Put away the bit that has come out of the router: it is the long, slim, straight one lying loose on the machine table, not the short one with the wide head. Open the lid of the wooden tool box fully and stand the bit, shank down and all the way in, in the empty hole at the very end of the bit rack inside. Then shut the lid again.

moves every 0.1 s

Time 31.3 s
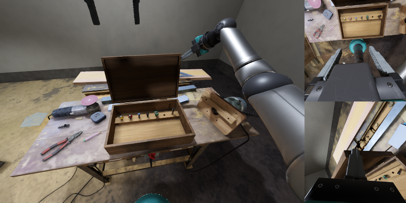C543 R543555402459567561543574448000e574539303 L479508324500600499599500516080e451469267

R496500499
R495500499
hold
R495500499
hold
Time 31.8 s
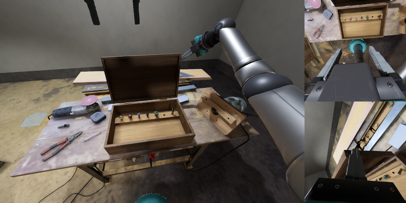C543 R542555402459567562543574448000e574540302 L479508324500600499599500516080e450469267

R494499498
R495498495
R496497490
R496495483498498501500
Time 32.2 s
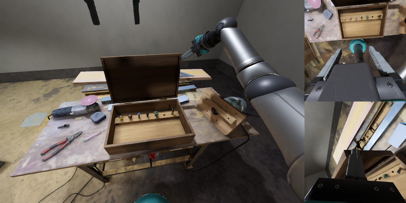C543 R542554399459567562543574448000e575541301 L479508324500600499599500516080e450469267

R497493476497498500500
R498493469497499500500
R499493463496499500500
R500495456495498501500
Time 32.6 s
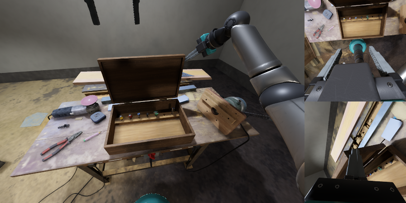C543 R544552386460571558544570444000e583543296 L479508324500600499599500516080e450469267

R501498453495498501500
R501501451495498500500
R501505452495498500500
R501508453494498500500
